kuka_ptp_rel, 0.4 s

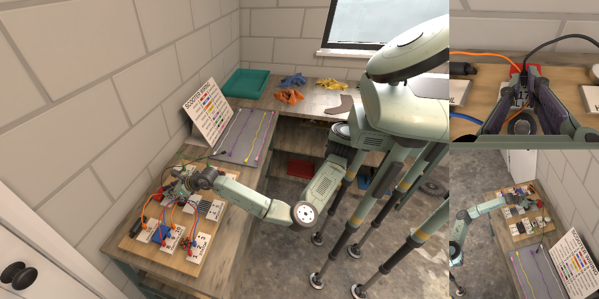R joints -74 77 73 84 115 50 -11, 912 334 76, 83 4 -56, 4 -100 -1, 12. Torso joints 582. Base. Camera 439 808 812, 28 -71 -64, -94 -33 -5

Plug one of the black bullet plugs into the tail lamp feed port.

PTP_REL {A1 -4.47, A2 -7.20, A3 0.42, A4 5.70, A5 7.72, A6 -10.13, A7 -0.79}
GRIP(7.4)
